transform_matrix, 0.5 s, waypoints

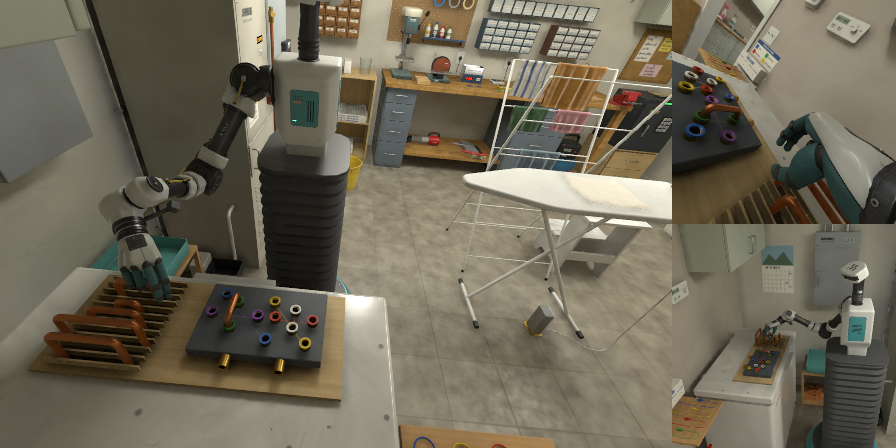R 607 -247 125, 37 27 -89, 68 58 46, 27, tips 15 25 124, 24 68 125, 6 68 125, -10 41 66, -21 39 60. Base. Camera 1041 118 695, -79 1 -61, -5 100 8
matrix: -0.636 0.677 0.371 0.607 0.771 0.577 0.269 -0.247 -0.032 0.457 -0.889 0.125; gripper: 0.027; thumb: 0.015 0.025 0.124; index: 0.024 0.068 0.125; middle: 0.006 0.068 0.125; ring: -0.010 0.041 0.066; little: -0.021 0.039 0.060
base: 0.000 0.000 0.000

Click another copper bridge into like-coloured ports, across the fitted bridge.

matrix: -0.069 0.859 0.507 0.614 0.998 0.063 0.028 -0.345 -0.008 0.507 -0.862 0.123; thumb: 0.015 0.026 0.124; index: 0.024 0.068 0.126; middle: 0.006 0.067 0.125; ring: -0.010 0.041 0.065
